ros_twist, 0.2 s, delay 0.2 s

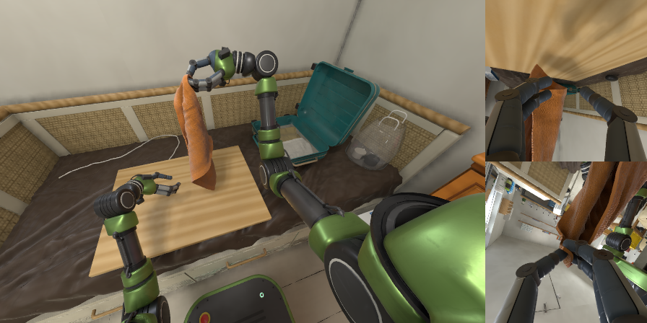R 609 -31 551, -34 92 -19, -77 -39 -51, 0, tips 0 -4 145, 12 4 146, -12 6 147. L 599 133 160, 38 -68 -63, 89 45 6, 42, tips 0 30 145, 12 -29 147, -12 -29 147. Base. Head -18 46. Camera 111 -25 722, 66 -21 -72, -31 -95 0

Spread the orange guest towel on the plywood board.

right_twist: {linear: {x: 0.000, y: 0.000, z: 0.000}, angular: {x: 0.00, y: 0.00, z: 0.00}}
right_gripper: {position: 0.000}
right_thumb: {thumb_x: 0.000, thumb_y: 0.000, thumb_z: 0.000}
right_index: {index_x: 0.000, index_y: 0.000, index_z: 0.000}
right_middle: {middle_x: 0.000, middle_y: 0.000, middle_z: 0.000}
left_twist: {linear: {x: -0.080, y: -0.089, z: 0.004}, angular: {x: -0.20, y: -0.10, z: 0.54}}
left_gripper: {position: 0.042}
left_thumb: {thumb_x: 0.000, thumb_y: 0.000, thumb_z: 0.000}
left_index: {index_x: 0.000, index_y: 0.000, index_z: 0.000}
left_middle: {middle_x: 0.000, middle_y: 0.000, middle_z: 0.000}
cmd_vel: {linear: {x: 0.000, y: 0.000}, angular: {z: 0.00}}
head: {pan: 0.00, tilt: 0.00}
